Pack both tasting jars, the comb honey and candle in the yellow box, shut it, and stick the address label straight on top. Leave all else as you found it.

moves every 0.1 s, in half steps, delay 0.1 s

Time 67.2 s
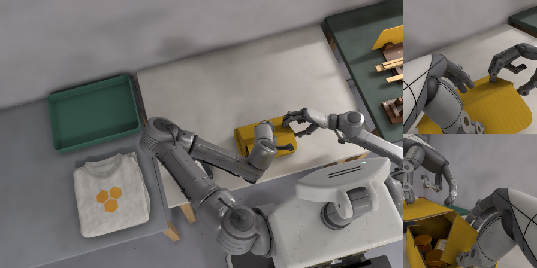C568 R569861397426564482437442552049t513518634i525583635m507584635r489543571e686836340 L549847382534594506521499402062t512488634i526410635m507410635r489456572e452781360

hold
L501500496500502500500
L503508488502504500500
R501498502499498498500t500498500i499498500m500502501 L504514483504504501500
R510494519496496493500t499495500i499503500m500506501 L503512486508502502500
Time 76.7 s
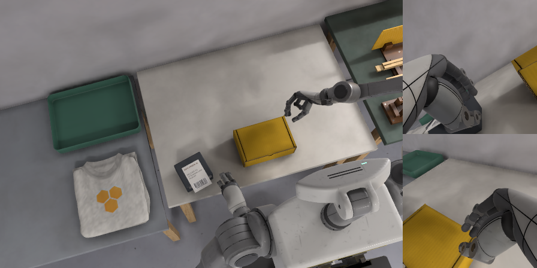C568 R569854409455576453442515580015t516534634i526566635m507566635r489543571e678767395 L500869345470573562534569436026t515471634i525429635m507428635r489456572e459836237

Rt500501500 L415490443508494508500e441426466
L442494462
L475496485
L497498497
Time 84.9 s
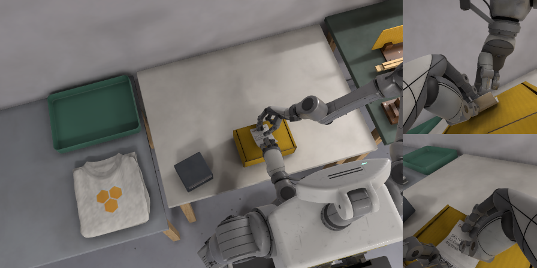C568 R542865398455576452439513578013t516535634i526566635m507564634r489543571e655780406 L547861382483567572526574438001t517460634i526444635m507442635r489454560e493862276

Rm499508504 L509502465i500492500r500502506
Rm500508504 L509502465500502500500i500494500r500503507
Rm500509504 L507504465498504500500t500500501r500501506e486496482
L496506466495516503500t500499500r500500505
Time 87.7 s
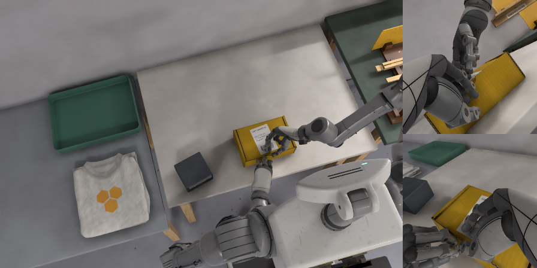C568 R549866377456576452439514578013t516535634i526566635m506564635r489543571e661784403 L544878365509575565490566425013t516465634i526435635m507436635r489456571e461849271

R509484498m500502501 L491486487m500494502
R516464502500500500500t500498500i500501500m500504501 L481472477t500502500i500497500m500492502
R529452509t499495500i500505500m500506500 L470460472t499506500i500494500m500490501e466474481
R543452517t499492500i500508500m501508500 L463452474t499509500i500491500m500494499e457468483
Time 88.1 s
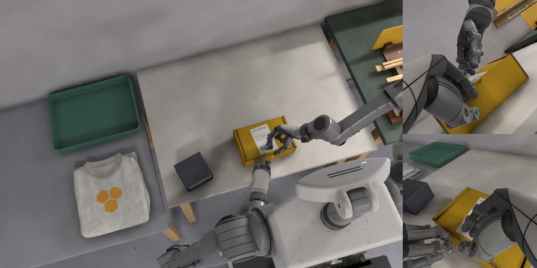C568 R552860378456576452439514578018t516533634i526568635m506568636r489543571e665779402 L540873362509576565490565425021t516467634i526432635m507427637r489456571e457846268

R561452526t498490500i500510500m501510500 L454442478t498510500i500490500m500494499e451460483
R576452534t499492500i500508500 L445436480i500492500m500497499e445452480
R584450536 L441430481e441444481
R582450535 L439430480t500502500e441438481
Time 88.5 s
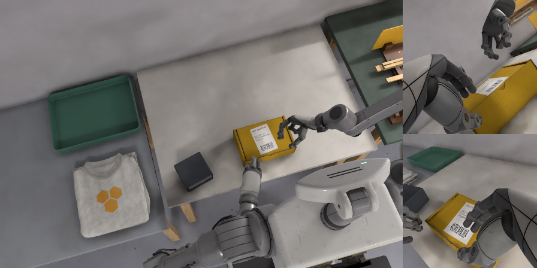C568 R567850385456576452439514578038t514523634i526578635m507578636r489543571e679765395 L529861358509576565490565425039t514476634i526422635m507421635r489456571e446836264

R580450535 L439430480e441432481
R574454533 L443436481e447432482
R548470521 L466458487
L487484495
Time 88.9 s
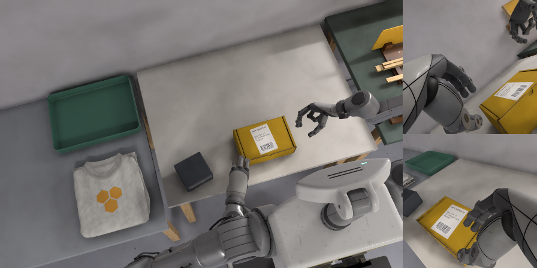C568 R581841391456576452439514578039t514523634i526579635m507578636r489543571e691754384 L518848354509576565490565425040t514477634i526421635m507421635r489456571e435823260

hold
hold
hold
hold
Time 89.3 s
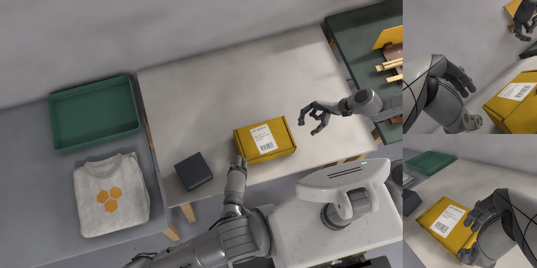C568 R581841391457576452438514578039t514523634i526579635m507578636r489543571e691754384 L518848355509576565490566425040t514477634i526421635m507421635r489456571e435823260

hold
hold
hold
hold
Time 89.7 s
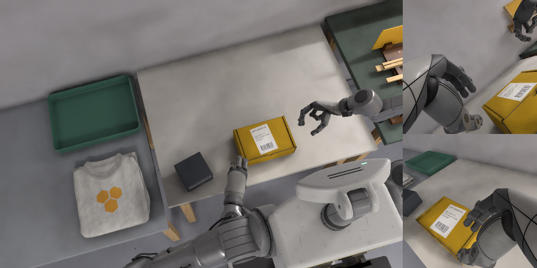C568 R581841391457576452438514578039t514523634i526579635m507578636r489543571e691754384 L518848354509576565490566425040t514477634i526421635m507421635r489456571e435823260

hold
hold
hold
hold
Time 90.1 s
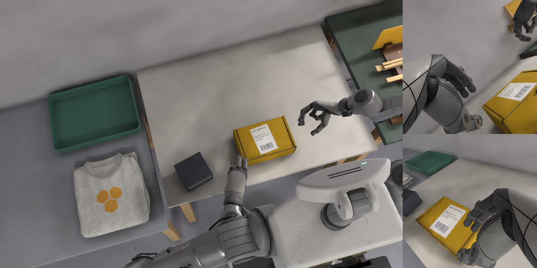C568 R581841391457576452438514577039t514523634i526579635m507578636r489543571e691754384 L518848355509575565490566425040t514477634i526421635m507421635r489456571e435823260

hold
hold
hold
hold
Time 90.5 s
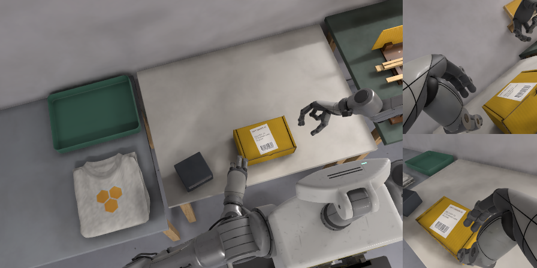C568 R581841391457576452438514577039t514523634i526579635m507578636r489543571e691754384 L518848355509575565490566425040t514477634i526421635m507421635r489456571e435823260

done
